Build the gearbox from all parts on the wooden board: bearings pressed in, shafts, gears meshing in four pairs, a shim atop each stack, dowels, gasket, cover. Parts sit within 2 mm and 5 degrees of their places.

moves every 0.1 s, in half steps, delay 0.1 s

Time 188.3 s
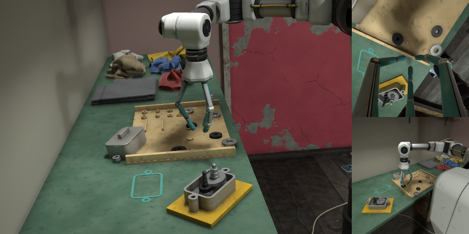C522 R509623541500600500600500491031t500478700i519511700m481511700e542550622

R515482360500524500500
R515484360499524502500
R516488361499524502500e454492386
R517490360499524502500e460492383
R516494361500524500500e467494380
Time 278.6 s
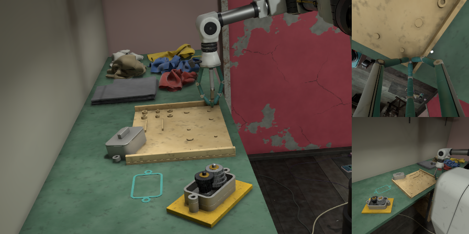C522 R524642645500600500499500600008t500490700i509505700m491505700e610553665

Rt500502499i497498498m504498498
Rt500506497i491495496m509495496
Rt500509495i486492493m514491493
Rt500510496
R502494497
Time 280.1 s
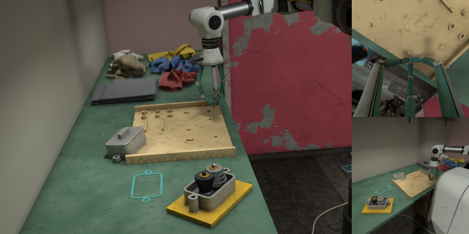C522 R523631613500600501486499599005t500491698i508504699m492504699e596552662

R501478359498484499500e415496470
R501480359498484499500e413498466
R501480359500484500500e406496458
R501482359500484500500
R501484359500484500500
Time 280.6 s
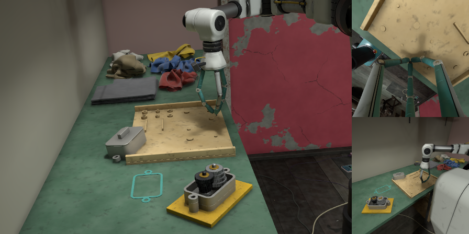C522 R523627584500600500475500597005t500491698i508504699m492504699e576551654

R501486359497484501500
R501486359497484501500
R501486359497484501500e404498416
R501486359500486500500
R501488359500486500500
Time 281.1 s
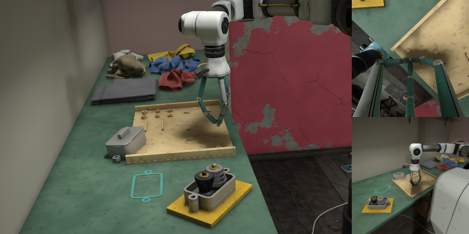C522 R522625552500600500463500593005t500491698i508504699m492504699e554551637

R501490359500484500500
R501492359497484501500
R501492359497484501500
R503494360499484502500
R503498360499484502500e443496377
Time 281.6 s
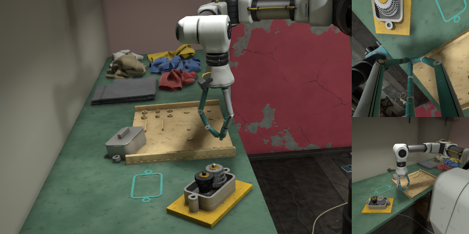C522 R521624523500600500453500588005t500491698i508504699m492504699e537551613

R502502362499484502500m514491494
R502510376499488502500
R500516398499490502500
R503522436
R501522468
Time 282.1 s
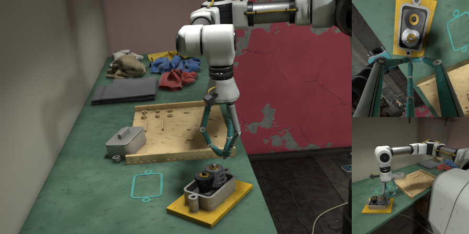C522 R521626502500600500446500584005t500491698i508504699m492504699e529552591

R502516489
hold
hold
hold
R502502497506500502500
R502506497511500505500
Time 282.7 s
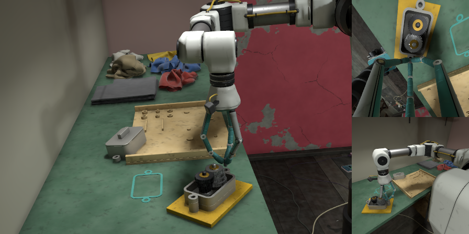C522 R521628501500600499446500584005t500491698i508504699m492504699e528553590

R502514494
R502520497508500503500
R501524498
R503522499
R501514498
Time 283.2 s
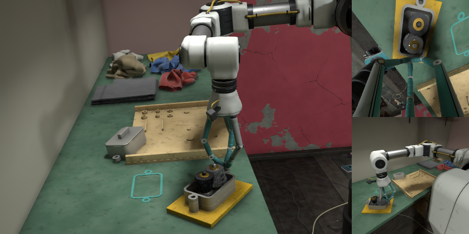C522 R521632501498600505446495584005t500491698i508504699m492504699e528554586

hold
hold
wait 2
Rt500506498i490495496m511494495
Rt500502500i497498499m504498499
Rt500499500i501500500m499500500
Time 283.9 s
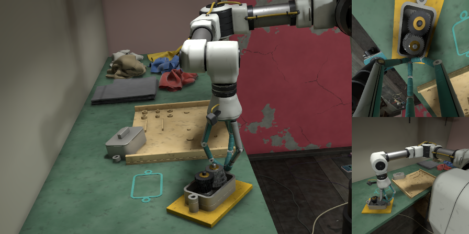C522 R521633501498600505446495584005t500491698i508504699m492504699e528554586

Rt500499500i501501500m499501500
R502498497t500498500i501501500m498501500
R502494497t500498500i502501500m498501500
R503480499t500493500i506504500m494504500
R501466506t500488500i511507500m489506500
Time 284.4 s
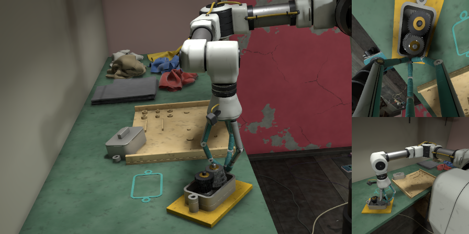C522 R521633501498600505446495584011t500488699i510505699m489506699e528554586

R499462532500502500500t500488501i511507500m489506500
R497466562500506500500m493504500
R495476598498510499500
R493482621498512499500
R491488634498514499500
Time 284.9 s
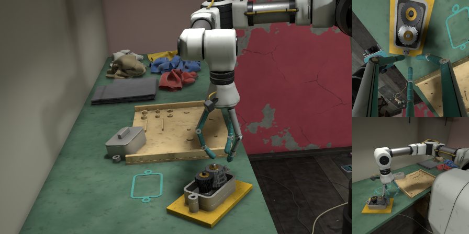C522 R520627515498600504450496586038t500475700i522513699m478512699e531551600

R490492636500514500500
R490496636500516500500
R490498636500514500500
R490498636500516500500
R489500637500514500500
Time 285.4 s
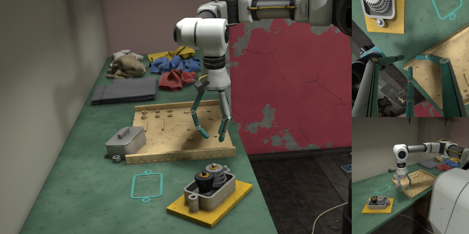C522 R518626541499600503458497591038t500475700i522513699m478512699e545551626

R489500637500516500500e589496603
R489502637501514498500e591496595
R490502636501514498500e592496586
R490504636500514500500e595500579
R490504636500516500500e595502571
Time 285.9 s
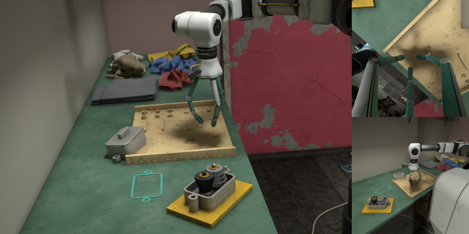C522 R516627570499600502468497595038t500475700i522513699m478512699e563550645

R489504637500516500500e594502564
R489506637500516500500e589504554
R489506637500514500500e584504546
R490508636500514500500e580502541
R490508636500514500500e575500535
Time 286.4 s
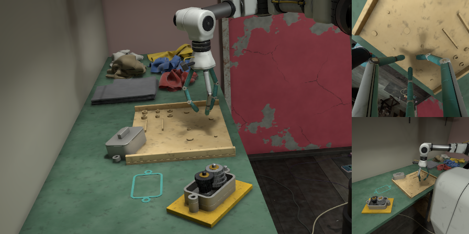C522 R514628598500600502478498598038t500475700i522513699m478512699e582551657

R490510636500514500500
R490510636500516500500
R490512636500516500500
R490514636499514502500
R490516636499514502500
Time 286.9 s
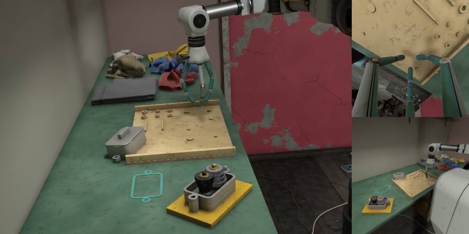C522 R512631627501600500489500599038t500475700i522513699m478512699e594551661

R491518631500514500500
R491524615502512501500
R494528593502510501500
R497528557
R502524527
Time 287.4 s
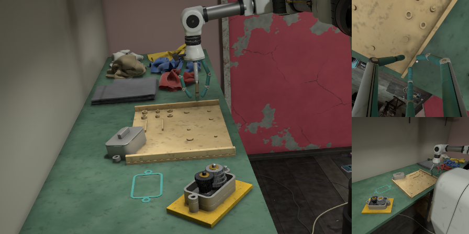C522 R510636651500600499498501600038t500475700i522513699m478512699e598553662

R500516507
hold
hold
R502498497
hold
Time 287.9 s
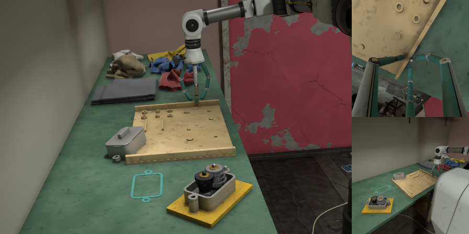C522 R509639654500600500498500600038t500475700i522513699m478512699e598553662

hold
R502508497
R500518496
R500524496
R500520496
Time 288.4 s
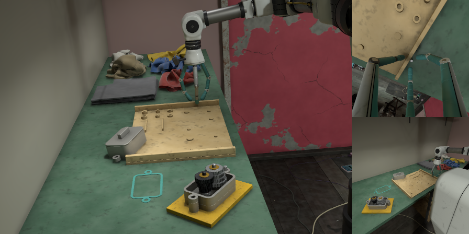C522 R510641654500600500498500600038t500475700i522513699m478512699e597554662

R502512497
hold
hold
hold
hold
